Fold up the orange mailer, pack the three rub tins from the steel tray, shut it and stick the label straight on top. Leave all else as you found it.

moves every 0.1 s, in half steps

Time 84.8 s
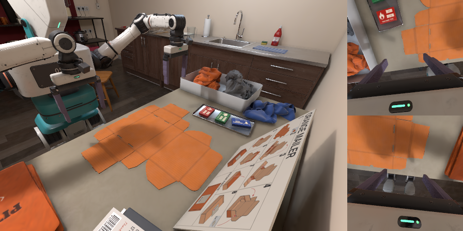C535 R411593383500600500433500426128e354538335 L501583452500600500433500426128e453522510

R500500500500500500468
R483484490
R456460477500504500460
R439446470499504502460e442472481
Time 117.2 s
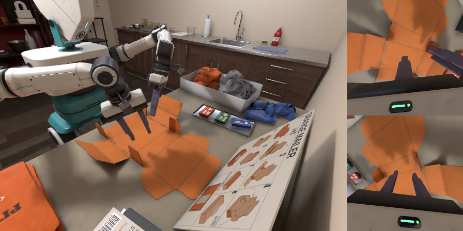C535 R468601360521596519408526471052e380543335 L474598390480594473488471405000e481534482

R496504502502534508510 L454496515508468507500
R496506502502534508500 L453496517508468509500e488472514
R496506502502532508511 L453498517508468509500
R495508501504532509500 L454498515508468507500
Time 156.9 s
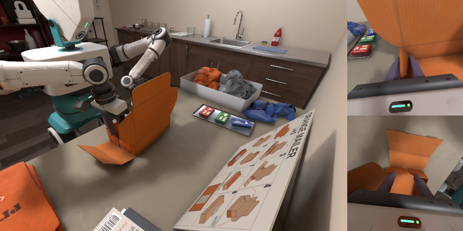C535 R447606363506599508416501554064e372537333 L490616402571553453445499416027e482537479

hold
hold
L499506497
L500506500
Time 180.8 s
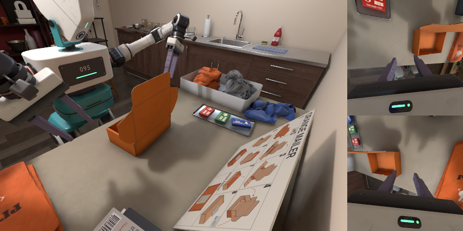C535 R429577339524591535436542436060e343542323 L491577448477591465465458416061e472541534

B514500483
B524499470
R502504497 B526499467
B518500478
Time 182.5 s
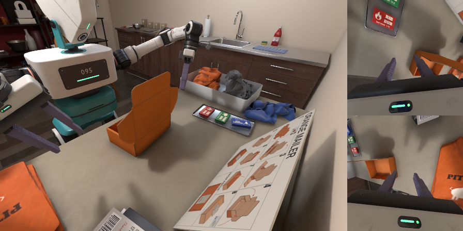C535 R427577328527591533430542441060e340542319 L509585432483594470487468406066e488541517

L538526501510468499500
L540528502510468499500
L540526502512468500500
L538526501512468500500
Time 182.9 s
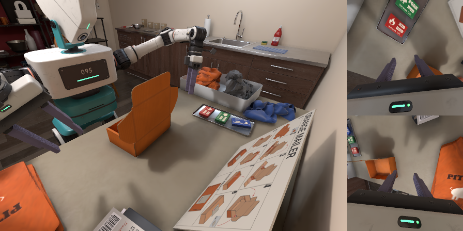C535 R427577328527591533430542441060e340542319 L519592432491597476514478404066e489540513

L538526501510466499504
L540526502510466499500
L540526502512468500505
L538528501512468500500e511506472
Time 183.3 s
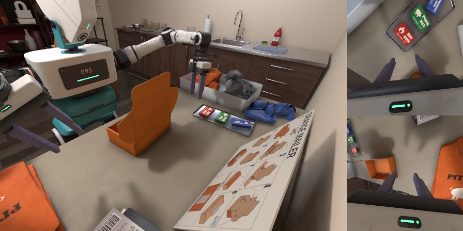C535 R427577328527591533430542441060e340542319 L528598433496598483538486409071e491539508

L538526501510468499500e513512473
L539526504510468499500
L539526504512468500503
L538526501512468500500
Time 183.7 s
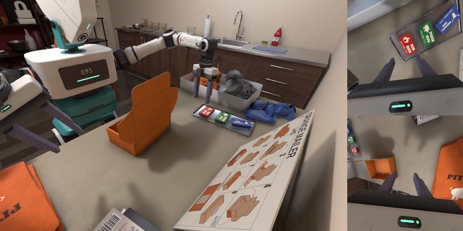C535 R427577328527591533430542441060e340542319 L537604433499600491560494420074e494540500

L538526501510468499500
L540526502510468499500
L537526503510470499500e513518461
L522516501507482499500
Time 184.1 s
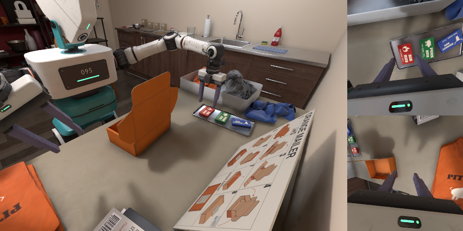C535 R427577328527591533430542441060e340542319 L545610434500600499578500437074e496542491

L506506501503494499503
hold
hold
hold
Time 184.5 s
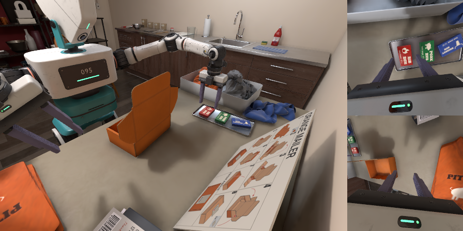C535 R427577328527591533430542441060e340542319 L546610434500600500579500439077e497543490

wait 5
L499498502
hold
L500500500
hold
L500504500
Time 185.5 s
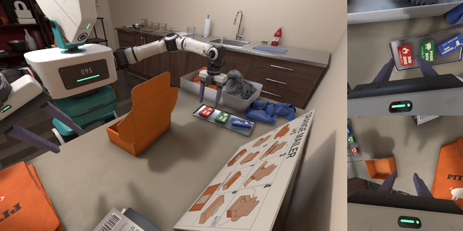C535 R427577328527591533430542441060e340542319 L546610434500600500579500439077e497543491

L500526500
L502548501
L502550501
L500540500
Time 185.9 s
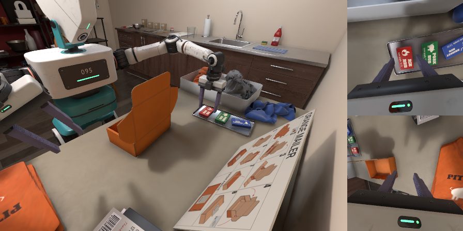C535 R427577328527591533430542441060e340542319 L546618434500600501579500439077e497546491

L498526499
L500514500
L500506500
hold
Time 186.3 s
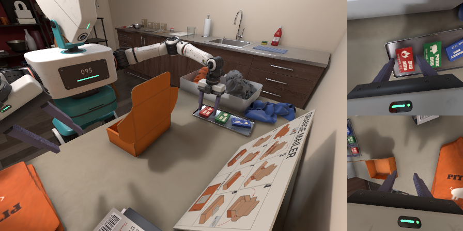C535 R427577328527591533430542441060e340542319 L546622434500600500579500439077e498547491

hold
L500498500500500500470
hold
L500500500
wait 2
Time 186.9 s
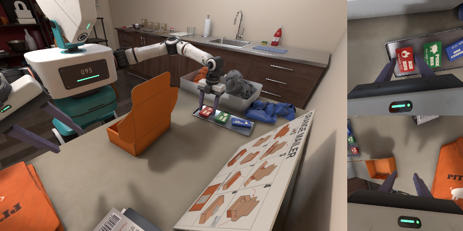C535 R427577328527591533430542441060e340542319 L546622434500600500579500439069e498547491

hold
hold
hold
L500486500
L500468500500502500490
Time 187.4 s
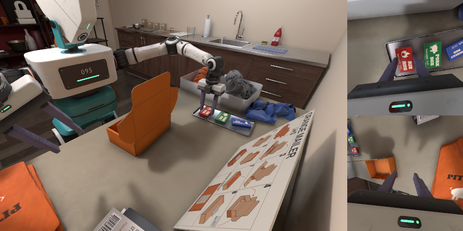C535 R427577328527591533430542441060e340542319 L546621434500600501579500439055e498547491

L490438501500514500500
L476420505500526500500
L446430513500534500500
L416454521499534502500e480478563
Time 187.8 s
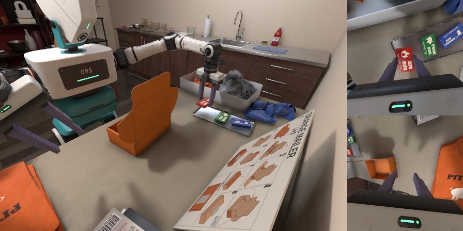C535 R427577328527591533430542441060e340542319 L540607436501600500567500426055e495542497

L403470525501532503500e480490567
L397478527501532503500e482504564
L396482526501532503500e482506556
L397482524501532503500e482506547
